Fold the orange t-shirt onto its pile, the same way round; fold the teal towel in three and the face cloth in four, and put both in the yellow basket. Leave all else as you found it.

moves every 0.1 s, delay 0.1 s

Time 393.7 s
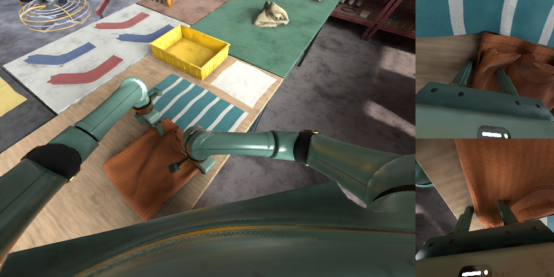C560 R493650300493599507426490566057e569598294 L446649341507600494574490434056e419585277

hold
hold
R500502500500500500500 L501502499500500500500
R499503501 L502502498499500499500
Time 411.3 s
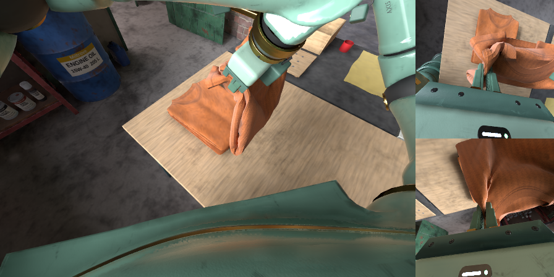C560 R549565356461591513442486420007e605560304 L517565316480591536567487573007e456513291

hold
hold
hold
hold
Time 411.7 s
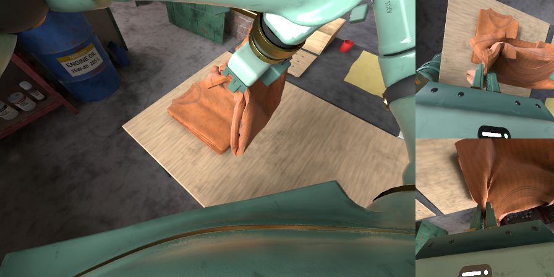C560 R549565356461591513442486420007e605560304 L517565316480591536567487573007e456513291

hold
hold
hold
hold
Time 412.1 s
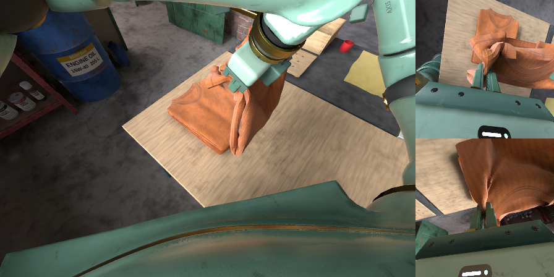C560 R549565356461591513442486420007e605560304 L517565316480591536567487573007e456513291

hold
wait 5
R499500501 L499500501
R498500503 L498501504
R497501506 L496502507
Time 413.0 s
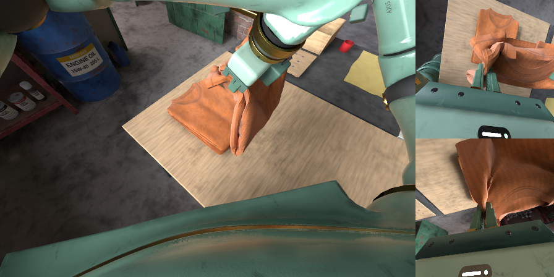C560 R548566356461591513442486420007e605560305 L517565317480591536567487573007e456513292

R496503509 L494502509
R495504510500501500500 L493504511
R495505511 L493505512500501500500
R494506511 L494507512
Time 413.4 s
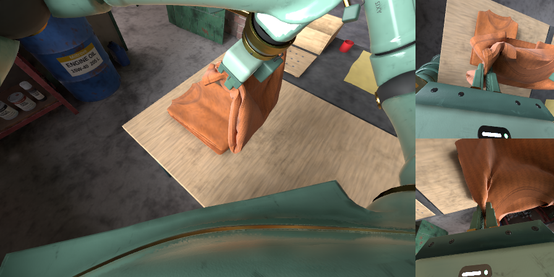C560 R547567360461591513441486420007e601561307 L514567321480591535567487573007e454516293

R494508512501501500500 L493508512
R493509511 L493509512501500500500
R494509510 L493509511
R494509508 L493510509
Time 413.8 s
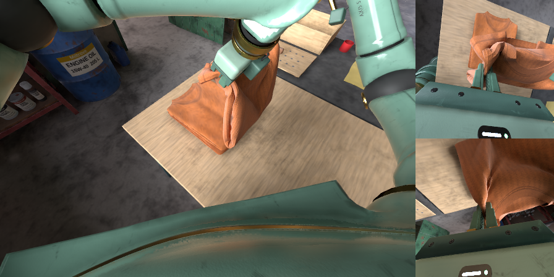C560 R544571365461591513441486421007e596564308 L512571326480591536568486572007e451520294

R494511508 L493511508
R494513507 L493513507500500500500
R494515506 L494514506
R494516506 L495516505
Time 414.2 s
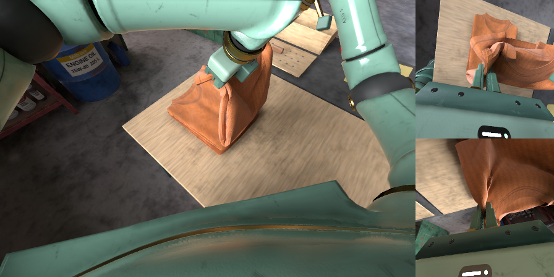C560 R542576368461591513441486421007e592567309 L509576330480591536568486572007e449525295

R494517506 L495517505
R494516506501501500500 L494517506
R493516506e486513499 L493516506
R493516506500500499500 L492515506500500499500e492517502
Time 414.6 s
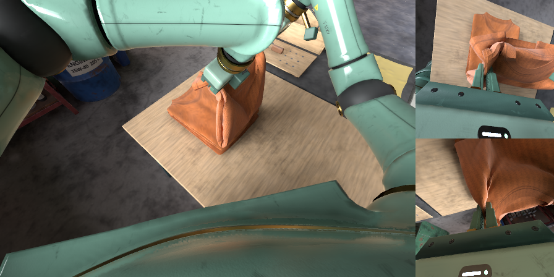C560 R539583371461591514440486421007e587572309 L507583332480591536568486572007e447531296

R492515506 L492515506
R492515507500500499500 L492515507499500499500
R491514508500500499500 L491514507
R491514508 L491514507499500499500
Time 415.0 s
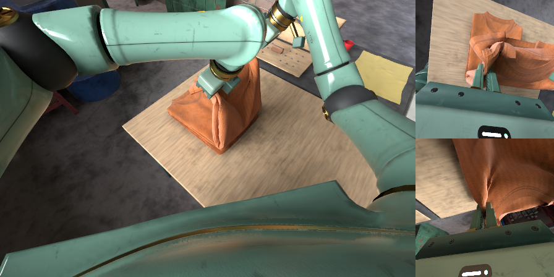C560 R536590374462591513440486421007e582575309 L503590336481592535568486572007e444537297

R490513508500500499500 L490514508
R490513508499500499500 L490514508500500499500
R489513508 L490513508500500499500
R489513508500500499500 L489513508499500499500
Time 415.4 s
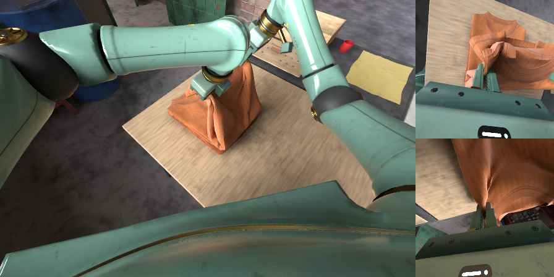C560 R532596378463592512440486421007e576576310 L499596339482592535568486572007e441542297

R489512508 L489512509
R490510508500500499500 L490511508500500499500
R492509507 L491509506500500499500
R493506505500500499500 L493506504
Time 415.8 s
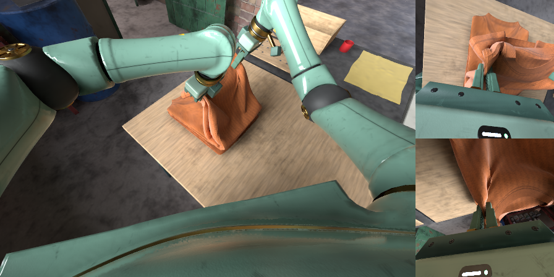C560 R528601381464593511440486421007e570575312 L495601343484593534568486572007e437546296

R495504503 L495504503
hold
hold
hold
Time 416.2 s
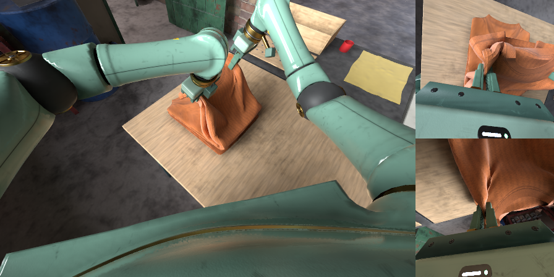C560 R526603383465593511440486421007e569574312 L493603344484593534568486572007e437547296

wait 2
R501499499 L501499499 B501500500
R502499498 L502499498 B502501500
R503500498 L502499497 B503502500
R503500496 L503500496 B504503500
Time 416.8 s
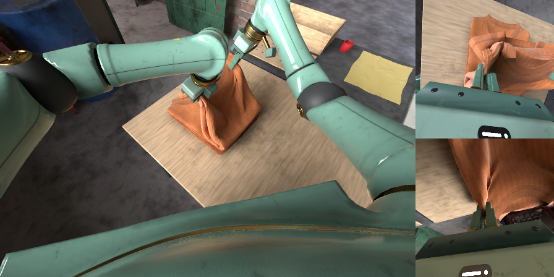C560 R526603382465593511440486421007e569575312 L494603344484593534568486572007e437547296

R504499495 L504500495 B505503500
R505499495 L505499494 B506504500
R507499494 L506499493 B507505500
R507499493 L507499493 B508506500
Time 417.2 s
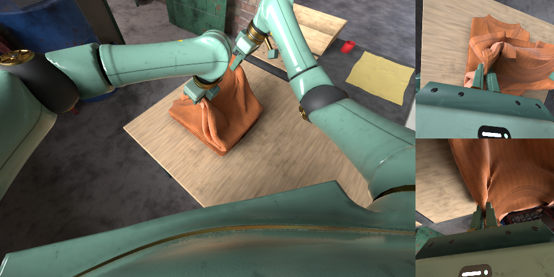C560 R528603380465593511440487421007e572577311 L495603342484593534568486572007e437547296

R507499492 L507499492 B509506500
R509499491 L508499491 B510506500
R510500490 L509500490 B511507500
R510500490 L510500490 B512508500
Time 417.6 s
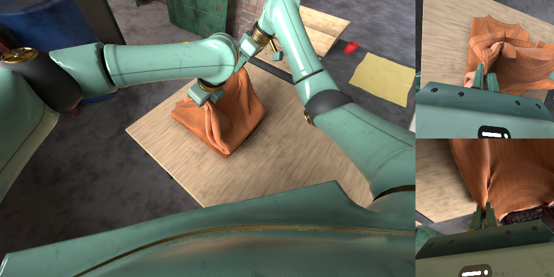C560 R532603377465593511440487421007e576579309 L499603339484593534568486572007e440546297

R510499490 L510500489 B512509500
R511499489 L511499488 B513509500
R512499488e511506492 L512499488 B513509500
R512500488 L512499488 B514509500
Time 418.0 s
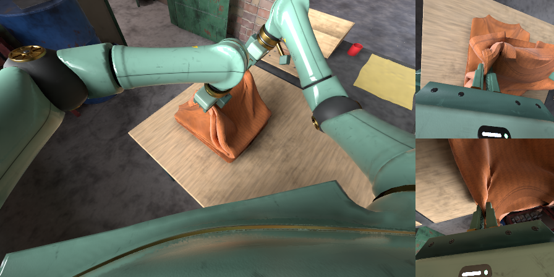C560 R536603373465593511440487421007e581581306 L503603334484593534568486572007e443545297

R512500488 L512500487 B514509500
R512499488 L512500487 B515510500
R513499487 L512499488 B515510500
R512499487 L512499487 B515510500
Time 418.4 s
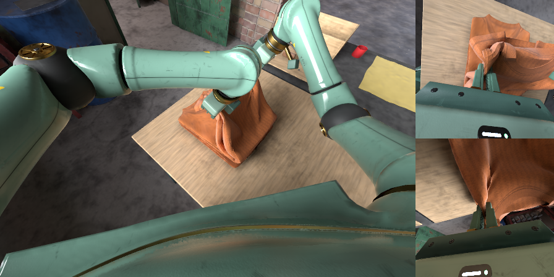C560 R541603368465593511440487421007e587583302 L508603329484593534568486572007e447545297

R513500487 L512499487 B515510500
R513500488 L512499487 B514510500
R512500488 L512499488 B514509500
R512499488 L512500487 B514509500
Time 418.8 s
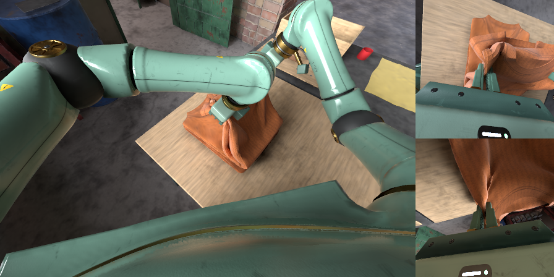C560 R546603363465593511440487421007e594584298 L513603324484593534568486572007e452543297

R512499488 L512500488 B514509500
R511499489 L511500489 B513509500
R511499489 L510499489 B513509500
R510499489e509502492 L510499489 B512508500
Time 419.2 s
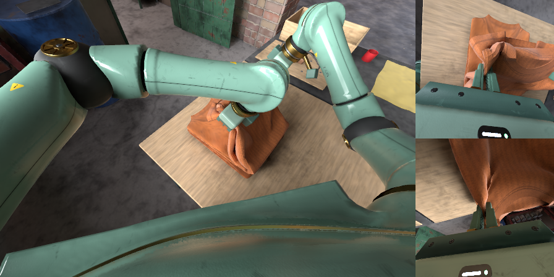C560 R551603358465593511440487421007e599584294 L518603320484593534568486572007e456543296

R510500490 L509499490 B511507500
R509500491 L508499491 B511507500
R509499492 L508499491 B510507499
R507499493 L507500492 B509506500
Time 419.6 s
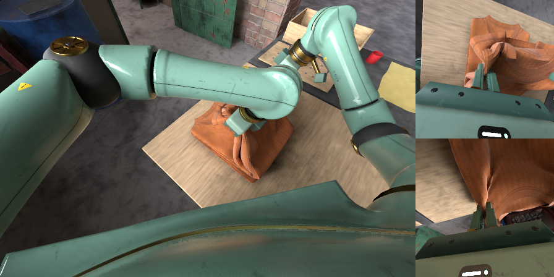C560 R555603354465593511440487421007e603585291 L522603316484593534568486572007e460542295

R506500493 L506500493 B507505500
R506499494 L506499493 B507504500
R505499495 L505499494 B506504500
R504499496 L503499496 B505503500
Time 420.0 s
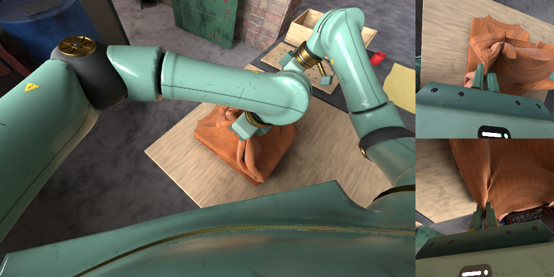C560 R558603352465593511440487421007e606584288 L525603313484593534568486572007e462541295

R502500497 L502500497 B503502500
R502499498500500500500 B502501500
hold
R501499499 L500499499
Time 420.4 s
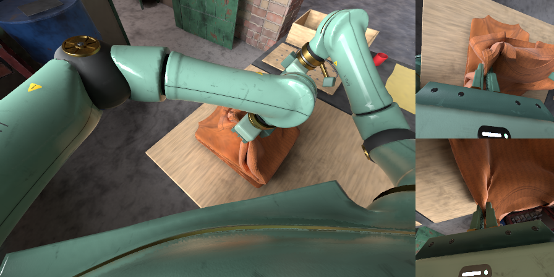C560 R559603351465593511440486421007e607584287 L526603312484593534568486572007e464541294

hold
hold
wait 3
R498501501 L498501501
R496502503 L496503502
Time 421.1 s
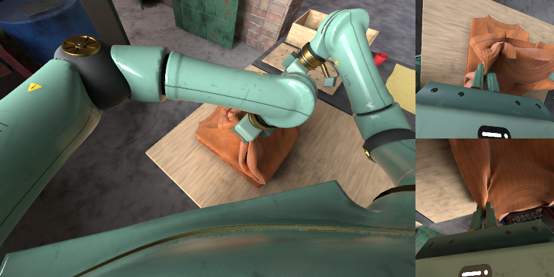C560 R558603351465593511440486421007e607584287 L526603312484593534568486572007e463541294

R493505505500500499500 L493505504499500500500
R492507506 L491507506499500499500
R490509507500500499500 L490509508499499499500
R489510509500500498500 L490511509498499499500
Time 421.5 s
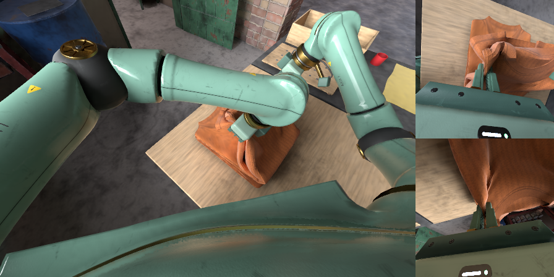C560 R556605353465593511440487421007e603586289 L523605315484593533568486572007e460544295

R488511509 L489512509
R489512509500500499500 L488512509499500499500
R489513508499500499500 L489512508499499499500
R489512508500500498500 L490512508498499499500
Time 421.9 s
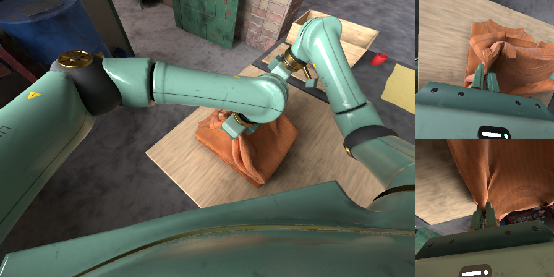C560 R551611357467594510439487421007e597588292 L518611318485594531568487572007e455548295

R490512509500501498500 L490513508
R490513509 L490513508498500499500
R489514508500500498500 L490514508
R490514508 L489515508498499499500
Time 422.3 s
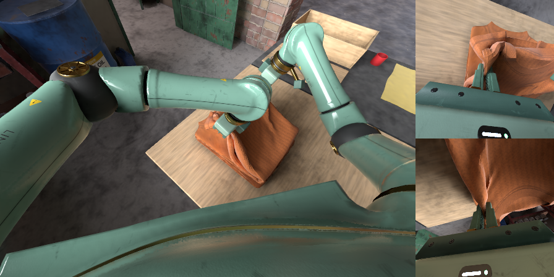C560 R547616361469595509439487422007e590590294 L514616322486595528567488573007e451553295

R490514508500500498500e482506504 L490515508
R490515508500501498500 L490515508498499499500
R491515508500501498500 L491515508
R492515507501500498500 L492515507498500499500
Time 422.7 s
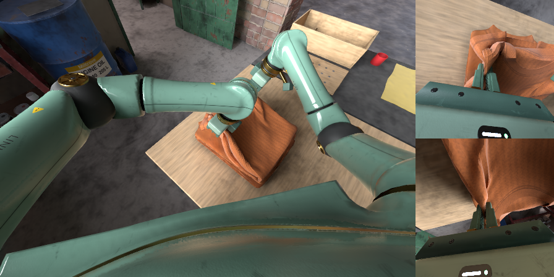C560 R543623364472596508438489422007e584592296 L510623325487596525566489574007e448557294

R493515505500500497500 L493515505498500499500
R494515504499500497500 L494514504498499498500
R496514503498500496500 L496514503497499497500
R497513503498500496500 L497514502496500496500
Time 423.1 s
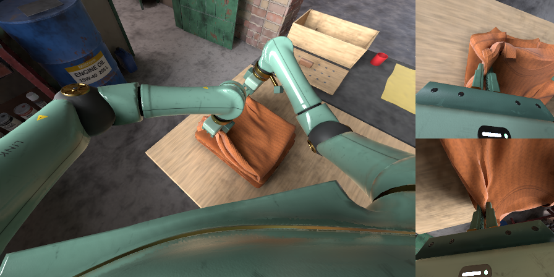C560 R540629366476597507438490423007e579592297 L507629328489597523566490575007e447562293

R497513502497500496500 L497513501496500496500
R498512501497500495500 L498513501497500495500
R499511500497500495500 L499512501497500496500
R499510500497500496500 L499511500497500496500
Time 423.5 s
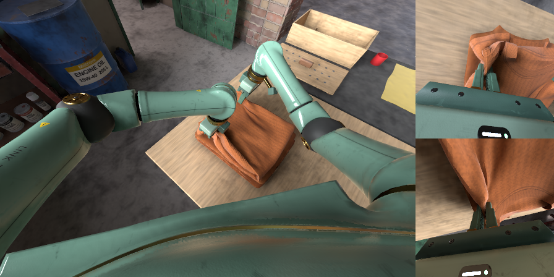C560 R539635367482598502437490423007e575591300 L507635329495598517566490575007e444566292

R500509500498500497500 L500509499497500496500
R500507500498500497500 L500507499498500497500
R500506499 L500506499498500498500
R500505499499500498500 L500505500
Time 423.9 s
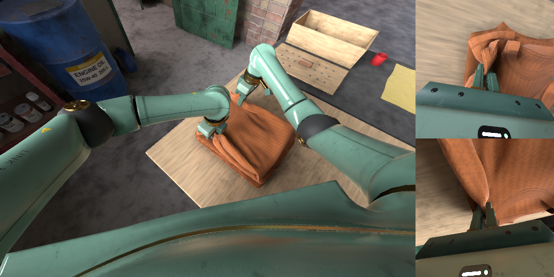C560 R539638368486599499436490424007e573590301 L507638329500599514565490575007e443568291

hold
R500503500
hold
hold
hold
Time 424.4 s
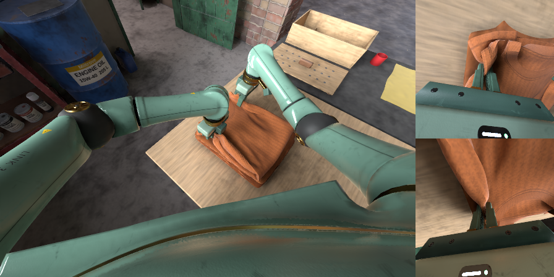C560 R539638368488599498436491424007e572589302 L507638329500599513565490575007e443568291

hold
R501501501500500498513 L498502499497499500513
R502499503500500495527 L497500497494499500527
R503499505501500493500 L496498496493500500500
R505498506501500493512 L496497494493500500512
